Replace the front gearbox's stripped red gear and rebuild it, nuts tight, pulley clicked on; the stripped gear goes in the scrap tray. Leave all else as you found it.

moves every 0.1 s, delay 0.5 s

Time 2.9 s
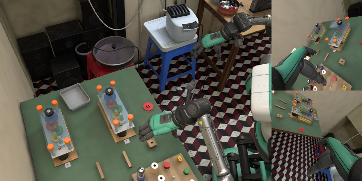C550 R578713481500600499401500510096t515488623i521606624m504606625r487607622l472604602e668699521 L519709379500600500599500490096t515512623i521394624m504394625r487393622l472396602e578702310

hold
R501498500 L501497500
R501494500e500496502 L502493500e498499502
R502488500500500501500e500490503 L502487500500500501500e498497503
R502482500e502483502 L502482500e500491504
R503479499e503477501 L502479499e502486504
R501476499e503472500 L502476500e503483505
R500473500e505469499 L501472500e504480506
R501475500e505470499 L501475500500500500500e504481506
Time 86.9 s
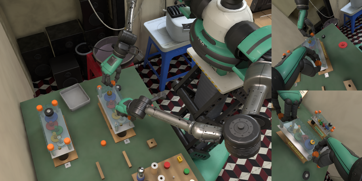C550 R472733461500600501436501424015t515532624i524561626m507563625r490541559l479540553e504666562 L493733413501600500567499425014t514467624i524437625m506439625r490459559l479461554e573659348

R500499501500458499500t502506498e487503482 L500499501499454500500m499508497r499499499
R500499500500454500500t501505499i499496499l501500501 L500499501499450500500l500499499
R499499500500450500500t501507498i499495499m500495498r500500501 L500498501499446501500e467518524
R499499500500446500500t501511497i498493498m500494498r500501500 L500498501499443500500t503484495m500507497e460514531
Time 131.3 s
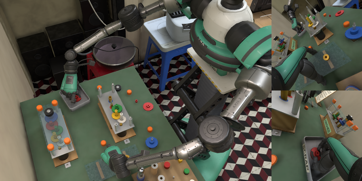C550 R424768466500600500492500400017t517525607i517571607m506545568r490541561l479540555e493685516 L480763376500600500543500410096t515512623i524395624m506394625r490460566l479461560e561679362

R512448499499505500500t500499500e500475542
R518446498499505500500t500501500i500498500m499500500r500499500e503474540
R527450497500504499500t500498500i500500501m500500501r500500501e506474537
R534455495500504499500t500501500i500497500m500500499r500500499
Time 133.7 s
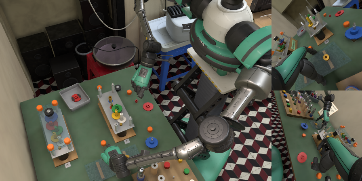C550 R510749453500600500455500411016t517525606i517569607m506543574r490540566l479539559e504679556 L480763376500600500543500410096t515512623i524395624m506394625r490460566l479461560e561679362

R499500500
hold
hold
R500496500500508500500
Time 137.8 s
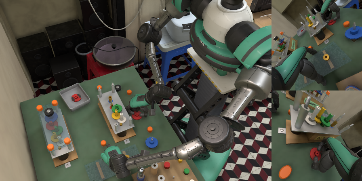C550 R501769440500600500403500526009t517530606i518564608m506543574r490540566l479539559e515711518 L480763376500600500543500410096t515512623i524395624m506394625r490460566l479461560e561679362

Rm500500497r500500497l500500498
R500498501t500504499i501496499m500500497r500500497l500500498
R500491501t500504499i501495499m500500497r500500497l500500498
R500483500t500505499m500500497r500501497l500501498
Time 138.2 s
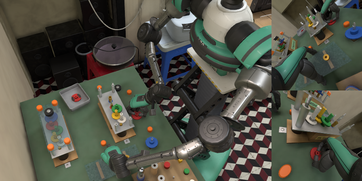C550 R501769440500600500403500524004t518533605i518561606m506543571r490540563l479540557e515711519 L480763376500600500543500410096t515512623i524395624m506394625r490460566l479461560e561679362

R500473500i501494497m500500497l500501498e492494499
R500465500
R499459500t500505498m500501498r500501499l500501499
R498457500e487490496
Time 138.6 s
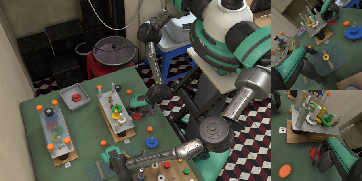C550 R501769440500600500403500524002t518534605i518561607m506543567r490540560l479540554e515710519 L480763376500600500543500410096t515512623i524395624m506394625r490460566l479461560e561679362

R497456499500497500500e468470493
R497457500501494500500m500501499r499501499e455451493
R494456501501489500500e460449499
R491457501501484500500e474460508
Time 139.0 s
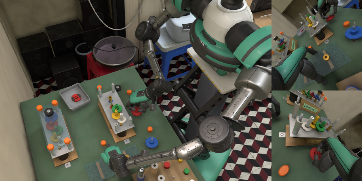C550 R501757440500600500403500524002t518535606i519560608m506543564r490540557l479541552e512708519 L480763376500600500543500410096t515512623i524395624m506394625r490460566l479461560e561679362

R487462500501481500500e483470515
R482468500500481500500
R474478499500481500500
R466486498500481500500
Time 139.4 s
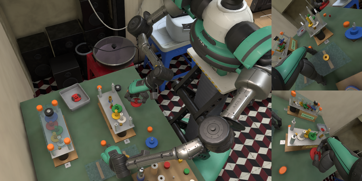C550 R499739440500600500402500518003t518535606i519560608m506545563r490542556l478541551e497692517 L480763376500600500543500410096t515512623i524395624m506394625r490460566l479461560e561679362

R462493499500481500500
R462496499500480500500
R467507499500480500500
R474519499499481500500
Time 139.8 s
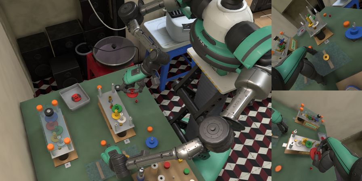C550 R493724440500600500400500492003t518535606i519560608m506545562r490542556l478542551e492681525 L480763376500600500543500410096t515512623i524395624m506394625r490460566l479461560e561679362

R484531499499481500500
R492535499499481500500
R497530500500481500500
R499522501500481501500
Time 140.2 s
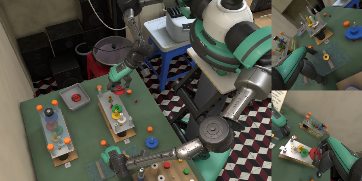C550 R477721439500600501406500465003t518535606i519560607m506545562r490542556l478542551e492676535 L479763376500600500543500410096t515512623i524395624m506394625r490460566l479461560e561679362

R500512501499488501500
R501505500499495500500
hold
hold
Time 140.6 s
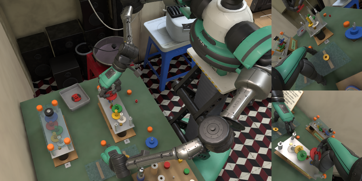C550 R471733439500600500419501441003t518535606i519560607m506545562r490542556l478542551e494677540 L480763376500600500543500410096t515512623i524395624m506394625r490460566l479461560e561679362

hold
hold
hold
R501501500
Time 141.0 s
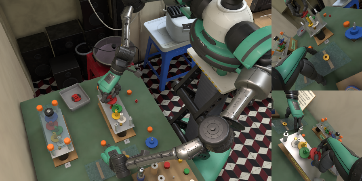C550 R471738439500600500429500429003t518535606i519560607m506545562r490542556l478542551e495677542 L480763376500600500543500410096t515512623i524395624m506394625r490460566l479461560e561679362

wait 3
R500503500
R500507500
R500511500
R501512500
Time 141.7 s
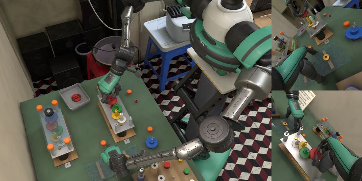C550 R471738439500600500429500430003t518535606i519560607m506545562r490542556l478542551e495678542 L480763376500600500543500410096t515512623i524395624m506394625r490460566l479461560e561679362

R501512500
R501511500
R501507500
hold
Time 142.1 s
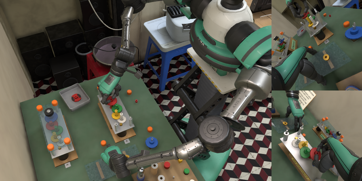C550 R471741439500600500429500430003t518535606i519560607m506545562r490542556l478542551e496679541 L480763376500600500543500410096t515512623i524395624m506394625r490460566l479461560e561679362

hold
Rt501504499i500495498r500501500
R500500500500499500500t500501499i500498499
Rt500499500i500501500r500499500
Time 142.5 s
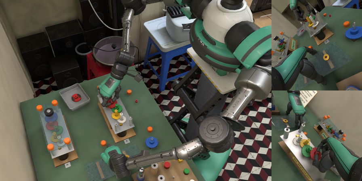C550 R471745439500600500429500430003t518535606i519560607m506545562r490542556l478542551e496681541 L479763376500600500543500410096t515512623i524395624m506394625r490460566l479461560e561679362

R500500500500498500500t500499500r500499500
R500499500t500498501i500502500
R500497500t500497502i500503500
R500488500500498500500t500494500i500505500m500499502r500500501l500499501
R501478501500495500500t500498499i500502500m500499506r500499502l500499504
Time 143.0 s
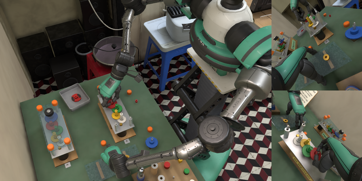C550 R471745439500600500430500429004t518534606i518560608m506545562r490542556l478542551e496680541 L480763376500600500543500410096t515512623i524395624m506394625r490460566l479461560e561679362

R505471504500493500500t500497499i499502500r500499506l500499503
R510471508500493500500t500499500m500500506r500499504l501499506
R519487515500494500500m500500506r500500503l501499504
R527506521501494500500r500500502l501499504e509494522
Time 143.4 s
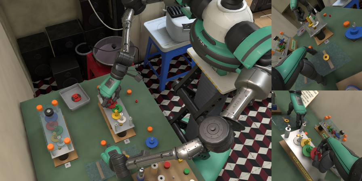C550 R471744439500600500431500428008t517531607i518564608m506545562r490541556l478541551e496680542 L480763376500600500543500410096t515512623i524395624m506394625r490460566l479461560e561679362

R534522526501493499500m500500503r500500502e514498525
R537528528500493499500r500500502e517500526
R538532530500494500500m500500501r500500502
R536534528500494500500r500500502
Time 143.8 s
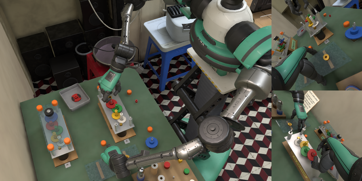C550 R474733441499600499438499422012t518528606i517566608m506544570r490540562l478540557e497675547 L480763376500600500543500410096t515512623i524395624m506394625r490460566l479461560e561679362

R528539522500493500500
R520544515500493499500
R510539508500494499500
R503528502500494500500
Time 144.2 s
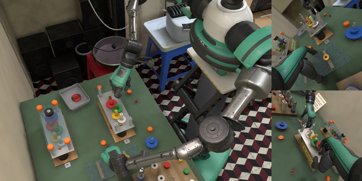C550 R488742452500600500445500416012t518528606i517567608m506544573r490540564l479539559e503675558 L479763376500600500543500410096t515512623i524395624m506394625r490460566l479461560e561679362

R500515500
hold
hold
hold
